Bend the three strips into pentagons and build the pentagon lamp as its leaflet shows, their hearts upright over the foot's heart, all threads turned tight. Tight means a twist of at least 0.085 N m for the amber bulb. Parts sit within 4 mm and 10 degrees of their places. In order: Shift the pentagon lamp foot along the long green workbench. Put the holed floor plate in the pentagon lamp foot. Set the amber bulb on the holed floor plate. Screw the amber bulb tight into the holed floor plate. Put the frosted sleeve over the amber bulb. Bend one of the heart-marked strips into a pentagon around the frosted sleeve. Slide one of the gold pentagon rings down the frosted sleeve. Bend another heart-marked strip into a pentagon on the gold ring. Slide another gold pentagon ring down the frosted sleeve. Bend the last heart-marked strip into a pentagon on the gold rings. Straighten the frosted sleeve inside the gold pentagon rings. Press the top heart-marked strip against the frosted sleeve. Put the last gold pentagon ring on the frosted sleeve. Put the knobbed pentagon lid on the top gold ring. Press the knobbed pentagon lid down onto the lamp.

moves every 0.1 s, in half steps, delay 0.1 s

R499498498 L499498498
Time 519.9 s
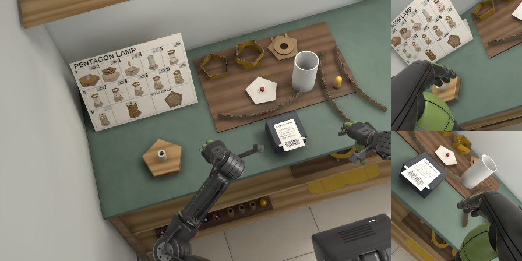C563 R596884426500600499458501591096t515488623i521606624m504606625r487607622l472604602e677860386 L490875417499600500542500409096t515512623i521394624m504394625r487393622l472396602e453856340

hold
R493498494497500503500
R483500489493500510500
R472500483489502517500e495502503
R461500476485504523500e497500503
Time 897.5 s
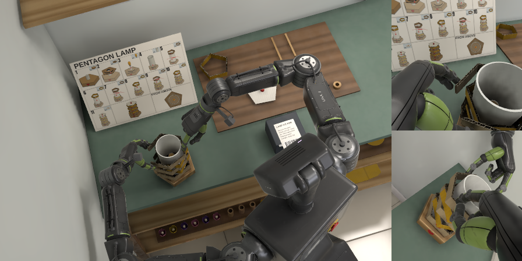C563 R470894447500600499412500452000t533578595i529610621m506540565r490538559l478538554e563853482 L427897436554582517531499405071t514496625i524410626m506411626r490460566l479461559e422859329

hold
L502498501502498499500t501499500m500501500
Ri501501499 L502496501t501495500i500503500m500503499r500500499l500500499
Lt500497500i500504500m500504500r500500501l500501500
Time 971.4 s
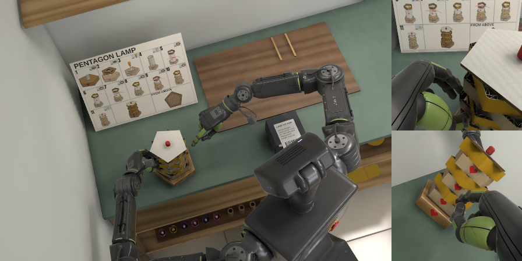C563 R476917459467593482418463457000t533579594i529610621m505540564r490538559l478538555e585868480 L429911436549582528549500413025t515472624i524432625m506432625r490460565l479461559e422860325

Lt501491498i500505500m500505499r500500497l500500498
Li499505499
Lt501492498i499504499m500504499r500500497l501499497
Lt500493498i499505499m500504499r500500497
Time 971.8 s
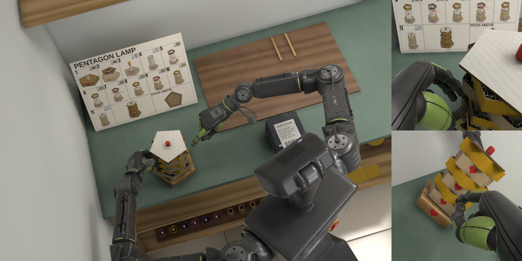C563 R476917459467593482418463457000t533579594i529610621m505540564r490538559l478538555e585868480 L429911436549582528549500413012t516464622i523437624m506437624r490460563l479461557e422860325

L502498499t499505502i501499501m500499501r500500503l500500502
Lt499504502i501500501m500500501r500500502l500500501
Lt500506502m500498501r500499500
Lt500506501i500498500m500498500r500500502l500500502
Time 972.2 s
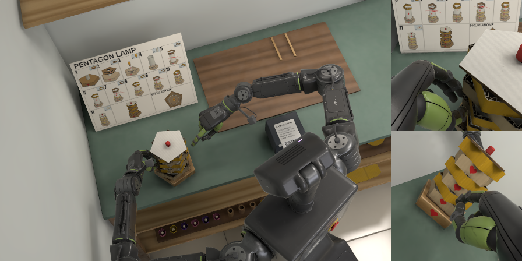C563 R476917459467593482418463457000t533579594i529610621m505540564r490538559l478538555e585868480 L429911436549582528549500413014t515466623i524437625m506437625r490460564l479460557e422860325

Lt500510501i500493501m500493501l500500502
L497498497r500500502
L489498495i500495500r500500501l500500501
L477498493
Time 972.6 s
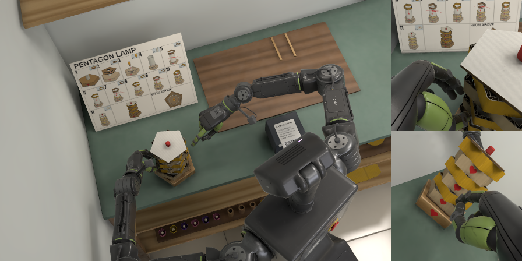C563 R476917459467593482418463457000t533579594i529610621m505540564r490538559l478538555e585868480 L427911436550582528549500413030t515475624i524431626m506431626r490460566l479461559e422860325

L471498491
L483498493
hold
hold
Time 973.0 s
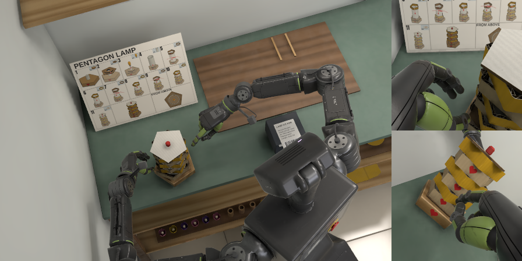C563 R476917459467593482418463457000t533579594i529610621m505540564r490538559l478538555e585868480 L424911435550582528549500413031t515476624i524430625m506430626r490460566l478461560e422860324

L502500499500506500500t500507500i500493500m500493500
L501504496500512500500t500511500i500490500m500490500
L501506496500516500500
L501504498502516499500
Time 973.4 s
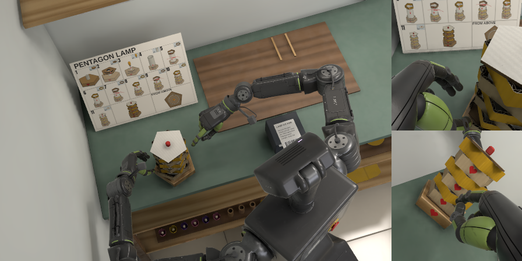C563 R476917459467593482418463457000t533579594i529610621m505540564r490538559l478538555e585868480 L424912434552582524542500409048t515485624i524422625m506422626r490460566l478461560e423862326

L501508498501514498500
L503510497500514500500
L505520497502510501500e502512513
L504528499500504500500e503510511
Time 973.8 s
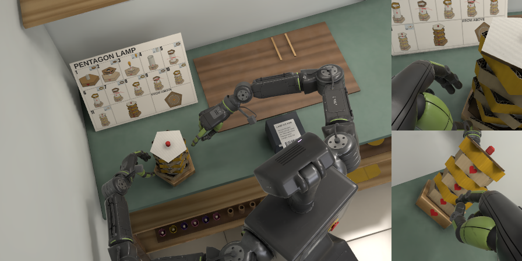C563 R476917459467593482418463457000t533579594i529610621m505540564r490538559l478538555e585868480 L424915434554582519533500406051t515486624i524420625m506420626r490460566l478461560e423865328

L506532500500502500500
L510530501
L514522502
L518512503t500498500m500501500
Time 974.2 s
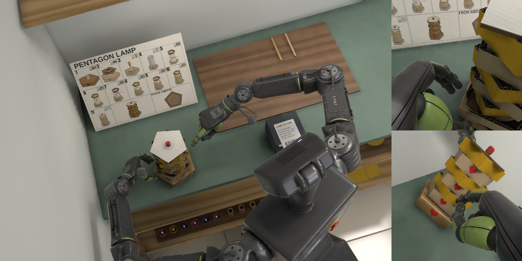C563 R476917460467593482418463457000t533579594i529610621m505540564r490538559l478538555e585868480 L426922434555582519532500405051t515486624i524420625m506420626r490460566l478461560e424868329

L514506502500498500500t500493499i500502500m500503499r500500499l500500499
L504500501499494502500t500494500i500504500m500505500r499500500l501500500
L500498500499494502500t500496500i500505500m500504500
L502496501500494500500i500501500m500501500
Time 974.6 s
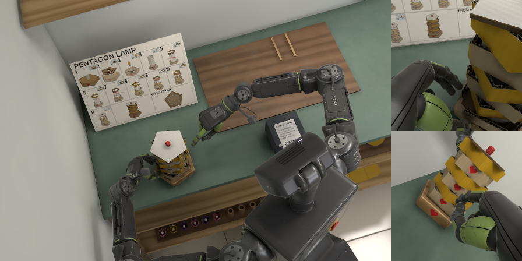C563 R476917459467593482418463457000t533579594i529610621m505540564r490538559l478538555e585868480 L427923435554582520535500406042t515481624i524424625m506425625r490460566l479461559e424868329

Lt500493499i500503500m500503499r500500499l500500499
Lt500498500i500501500m500502500r501500500l500501500
Lt500494499i500504500m500504499r500500498l500500498
Lt500504500i500501500m500499500r500500501l500500501
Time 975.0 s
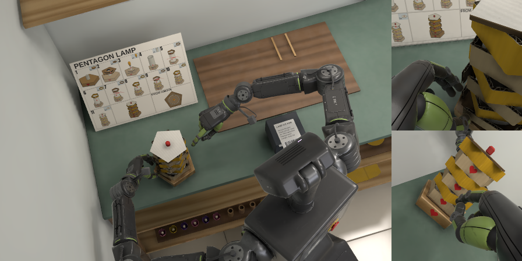C563 R476917459467593482418463457000t533579594i529610621m505540564r490538559l478538555e585868480 L427923435554582521536500407034t515476624i524427625m506428625r490460565l479461559e424868329

Li500499500
Lt500504501i500499500
Li500499500
Lt500498500i500501500m500501500
L500498500500496500500t501493499i500504500m500503500r500500498l501500498
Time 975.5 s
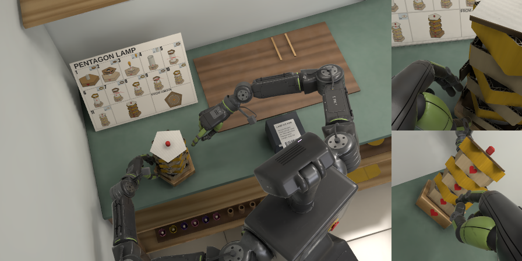C563 R476917459467593482418463457000t533579594i529610621m505540564r490538559l478538555e585868480 L427923435554582521536500407040t515480624i524426625m506426625r490460566l478461560e424868329

L500498500500494500500t500495500m500504500r500500499l501500500
L502498501500494500500i500504500m500504500r500499500
L502498501500494500500t499498500i500504500m500504500r500500501l500500501
Lt499500500i500501500m500500501
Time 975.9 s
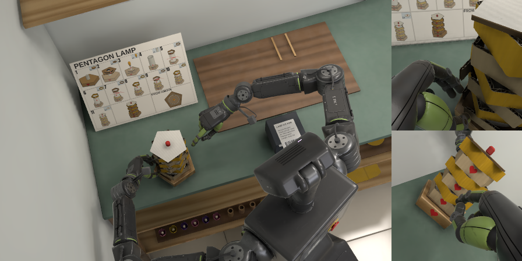C563 R476917459467593482418463457000t533579594i529610621m505540564r490538559l478538555e585868480 L427923435553582523540500408030t515475624i524430625m506430625r490460566l479461560e424867328

L502498501500496500500t500495499i500502500m500502500r500500499l500500499
L502498501500496500500t501500500m501500500r500500499
L502498501500496500500t501495499i500503499m500503499
L502498499500496500500t500498500i500504500m500504500r500500501l500500501
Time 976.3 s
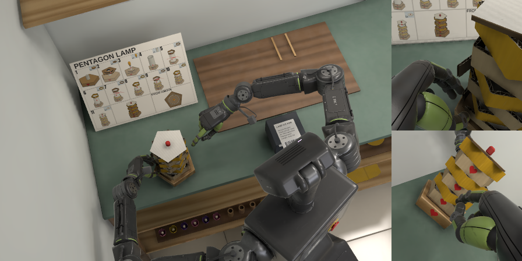C563 R476917459467593482418463457000t533579594i529610621m505540564r490538559l478538555e585868480 L427923436552582525543500410026t515473624i524432625m507432625r490460565l479461559e424867328

Li500504500m500504500l500500501
Lt500498501m500504501
Lt500500501i499500500m500501500
L502498501500498500500t500494499i500503499m500503499r500500498l500500498
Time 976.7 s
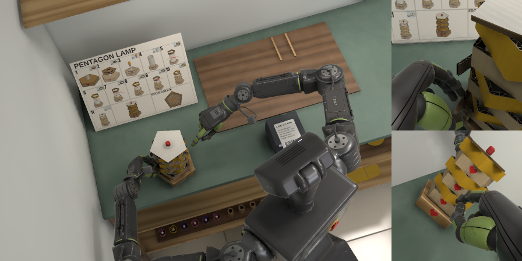C563 R476917459467593482418463457000t533579594i529610621m505540564r490538559l478538555e585868480 L427923436552582525544500410019t515470624i524437625m507436625r490460566l478461560e424866328

Lt500498499i500501500m500502499r500500499l501500500
Lt500493498i500503499m500504499r500500498l501500499
Lt500499500i500499500m500500501r500500501l500500501
Lt500495499i500501500m500501500r500500499l500500499
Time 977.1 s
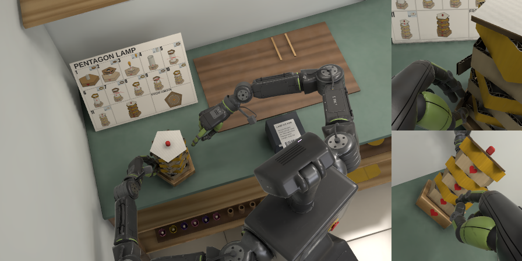C563 R476917459467593482418463457000t533579594i529610621m505540564r490538559l478538555e585868480 L427923436552582526545500411012t515466623i523438624m506439624r490460565l479461559e424866328

Lt501491498i500503500m500503499r500500497l500500497
R493502510495498496500 Lt500504501i500499501m500498500r500500501l500500501
R478510531486496492500
R482508526488496492500 Lr500500502l500500502
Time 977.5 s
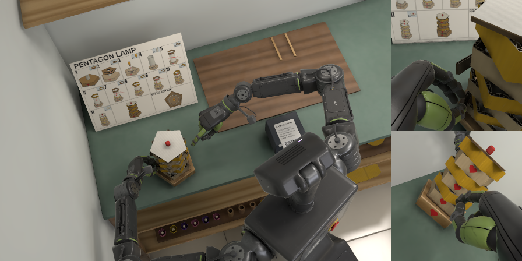C563 R475918461469593479418463457000t533579594i529610621m505540564r490538559l478538555e580870480 L427923436552582526545500411009t516463623i523439625m507439624r490460564l479461558e424866328

R493502508 Lm500499501r500500501
hold
hold
R484506518490498493500
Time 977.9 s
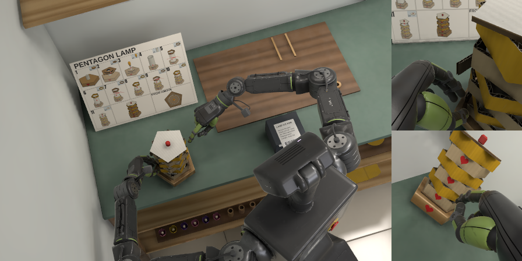C563 R473919464472593475417463457000t533579594i529610621m505540564r490538559l478538555e579871480 L427923436552582526545500411017t515469624i523437625m507437625r490460566l478461560e424866328

R462516537479494486500
R449518531479494487500
R449514518484496491500
R451510511488498492500
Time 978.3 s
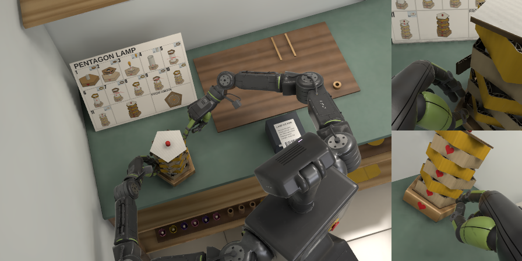C563 R465922469480590462416464459000t533579594i529610621m505540564r490538559l478538555e561874476 L427923436552582526545500411017t515469624i523437625m507437626r490460566l478461560e424866328

R457508504492498493500
R468506495495498494500
R481502486
R491500483
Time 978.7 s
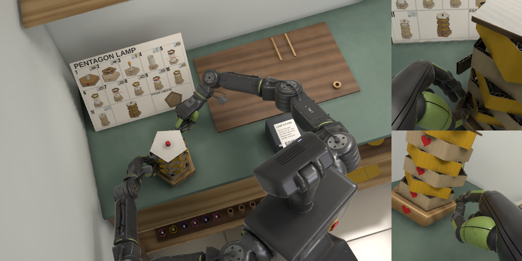C563 R456924469485589456415466460000t533579594i529610621m505540564r490538559l478538555e548875472 L427923436552582526545500411017t515469624i523437625m507437626r490460566l478461560e424866328

R495500482
R500500487
hold
hold
